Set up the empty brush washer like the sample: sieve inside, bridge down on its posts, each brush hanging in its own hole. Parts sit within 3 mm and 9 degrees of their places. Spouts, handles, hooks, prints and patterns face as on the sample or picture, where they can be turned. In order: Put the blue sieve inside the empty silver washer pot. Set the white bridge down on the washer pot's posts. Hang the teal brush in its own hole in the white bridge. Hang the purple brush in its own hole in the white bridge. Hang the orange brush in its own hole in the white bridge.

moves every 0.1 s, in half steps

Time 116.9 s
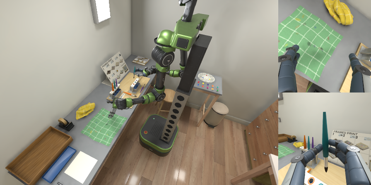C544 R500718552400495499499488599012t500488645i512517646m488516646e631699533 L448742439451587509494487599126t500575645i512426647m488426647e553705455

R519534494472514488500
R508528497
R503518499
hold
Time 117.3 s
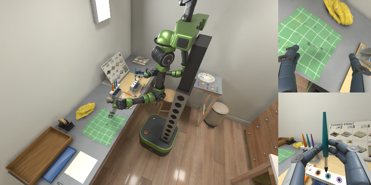C544 R502722551400500505505500600012t500488645i512517646m488516646e635697534 L448742439451587509494487599126t500575645i512426647m488426647e553705455

hold
R503500499
hold
Rt500509497i500490496
hold
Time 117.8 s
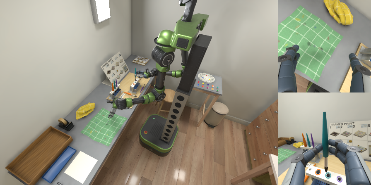C544 R502723551400500505505500600012t500488645i512517646m488516646e635697534 L448742439451587509494487599126t500575645i512426647m488426647e553705455

R502502501
R503514499506500501500
R505526498513500502500
R505540498
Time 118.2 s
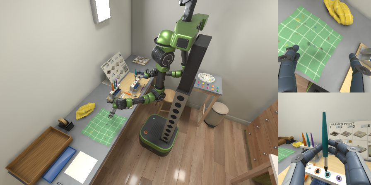C544 R502725551400500505505497600012t500487645i512516646m488515646e635698534 L448742439451587509494487599126t500575645i512426647m488426647e553705455

R505548498508500502500
R503558499
R502568501
R502570501
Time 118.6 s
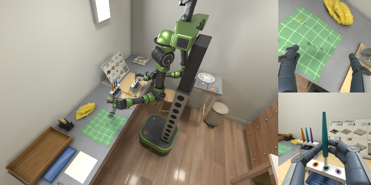C544 R503733551400498505505494600012t500487645i512516646m488515646e632699535 L448742439451587509494487599126t500575645i512426647m488426647e553705455

R502568501
R502554501
R502538501
R503522499
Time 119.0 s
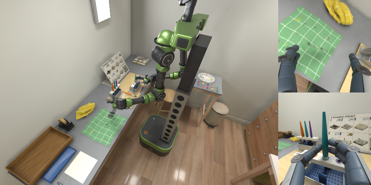C544 R503743551400499505505494600012t500487645i512516646m488515646e629700536 L448742439451587509494487599126t500575645i512426647m488426647e553705455

hold
hold
hold
hold
Rt500505498i500496498m500495498
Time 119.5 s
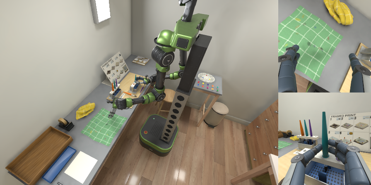C544 R503744551400499505505494600012t500487645i512516646m488515646e628700537 L448742439451587509494487599126t500575645i512426647m488426647e553705455

Rt500501500i500499500m500499500
Rt500498500i500502500m500502500
Rt500497500i500503500m500503500
Rt500496500i500504500m500504500
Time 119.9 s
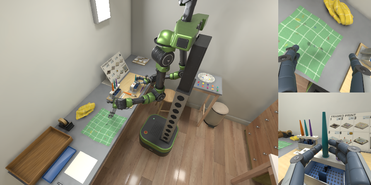C544 R503744551400499505505494600017t500484646i512518646m488518646e628700537 L448742439451587509494487599126t500575645i512426647m488426647e553705455

Rt500492500i500505500m500505500
Rt500494500m500503500
Ri500501501m500502500
Rt500498500
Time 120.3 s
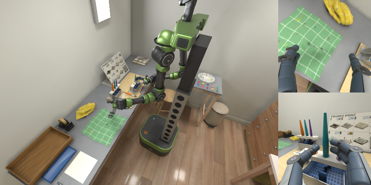C544 R503744551400499505505494600027t500478646i512522646m488521646e628700537 L448742439451587509494487599126t500575645i512426647m488426647e553705455

hold
R509500500
R528500498
R549500496
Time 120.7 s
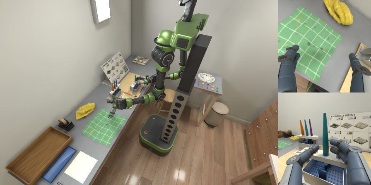C544 R505744550400499505505494600027t500477646i512522647m488521646e629700536 L448742439451587509494487599126t500575645i512426647m488426647e553705455

R570500495501500498500
R585506487513500488500
R590516476530496471500
R584524471548490455500
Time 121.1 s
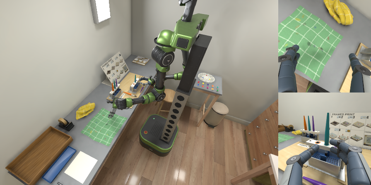C544 R518746548400508504503484599027t500477646i512522647m488521646e637696528 L448742439451587509494487599126t500575645i512426647m488426647e553705455

R571528475557480446500
R556528486560472443500
R547530497561466441500
R540530505561460441500
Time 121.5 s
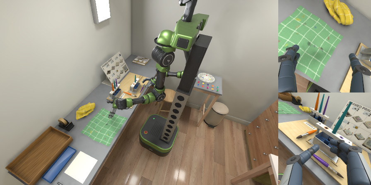C544 R527751544407537496478456587027t500477646i512521647m488521646e645691524 L448742439451587509494486599126t500575645i512426647m488426647e553705455

R538530508559458440500
R537530512557456439500
R535528511557456439500
R532526512556456443500
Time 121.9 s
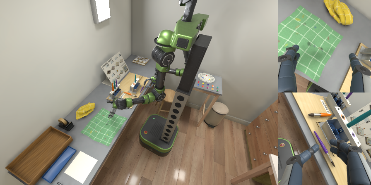C544 R533757545426567491443445561027t500477646i512521647m488521646e644693531 L448742439451587509494487599126t500575645i512426647m488426647e553705455

R530524511553458444500
R527522509544466453500
R519514507534474463500
R512510504522484478500
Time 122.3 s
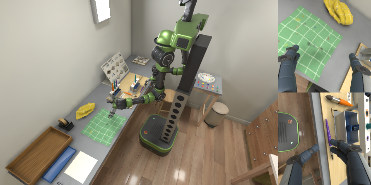C544 R538761547446584497421451536027t500477646i512521647m488521646e639697542 L448742439451587509494487599126t500575645i512426647m488426647e553705455

R506506501513490487500
R504502500
hold
R503500499
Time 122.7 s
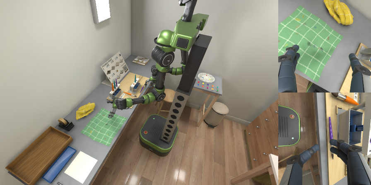C544 R538761547450587499418453531027t500477646i512521647m488521646e637698545 L448742439451587509494487599126t500575645i512426647m488426647e553705455

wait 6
R500500500t500507500i500507501m500508501
Rt500513496i500510502m500510502
Rt500513496m500510502
Rt500513495i500509501m500509501
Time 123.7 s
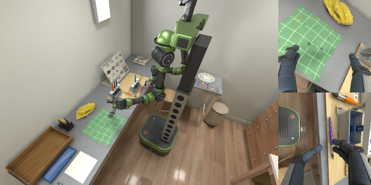C544 R538762547450587499418453531025t500487643i512529648m488530648e637698545 L448742439451587509494487599126t500575645i512426647m488426647e553705455

Rt500511496i500507500m500508500
Rt500510497i500507500m500507500
Rt500509496i500507499m500507499
Rt500509496i500507499m500507499
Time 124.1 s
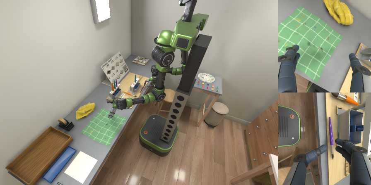C544 R538762547450587499418453531021t500499639i512537649m488538648e637698545 L448742439451587509494487599126t500575645i512426647m488426647e553705455

Rt500509496i500506499m500507499
Rt500508497i500507499m500507499
Rt500506497i500507499m500507499
Ri500507499m500506499
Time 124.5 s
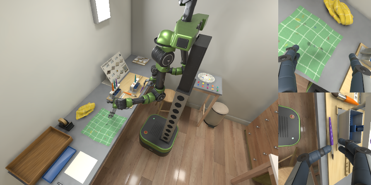C544 R538762547450587499418453531019t500509635i512545647m488545647e637698545 L448742439451587509494487599126t500575645i512426647m488426647e553705455

Rt500502499
Rm500502500
R500502500
R489508499505504494500
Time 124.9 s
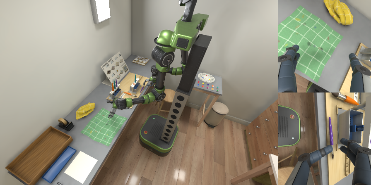C544 R538762547450587499418453531022t500511634i512549647m488549647e637698545 L448742439451587509494487599126t500575645i512426647m488426647e553705455

R474520498513508488500
R454538497521512481500
R445556497525514477500
R453560499521512481500
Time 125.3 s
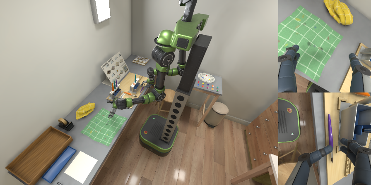C544 R531768547459591512415458532022t500511634i512549647m488549647e627701549 L448742439451587509494487599126t500575645i512426647m488426647e553705455

R471558499
R487548498505504494500
R498538499
R503524499
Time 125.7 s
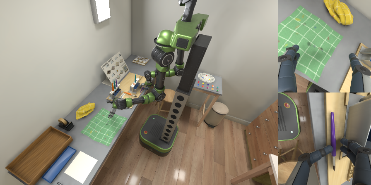C544 R529776547464592516414460532022t500511634i512549647m488549647e619703549 L448742439451587509494487599126t500575645i512426647m488426647e553705455

hold
R502504501
hold
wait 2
Ri500490500m500492500
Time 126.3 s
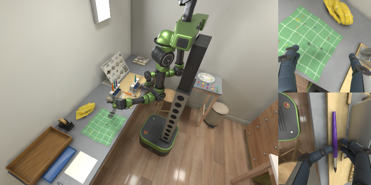C544 R529777547464592516414460532022t500511634i512549647m488549647e619703549 L448742439451587509494487599126t500575645i512426647m488426647e553705455

Rm500490500
Ri500490500m500490500
Ri500492500m500491500
Ri500492500m500492500
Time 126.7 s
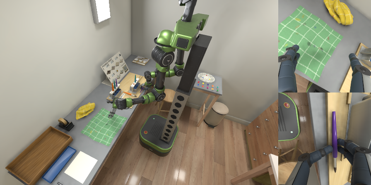C544 R529777547464592516414460532011t500511634i512539647m488539647e619703549 L448742439451587509494487599126t500575645i512426647m488426647e553705455

Ri500492500m500492500
R503500499i500492500m500493500
Rm500492499
hold
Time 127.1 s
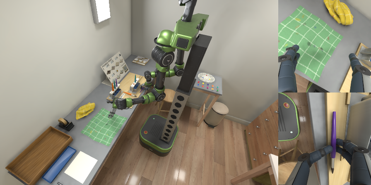C544 R529777547463592516414460532008t500510634i512536647m488534647e619703549 L448742439451587509494487599126t500575645i512426647m488426647e553705455

hold
R503484499
R503464499500500500500t500501499m500494500
R497432501495502506500t500502499
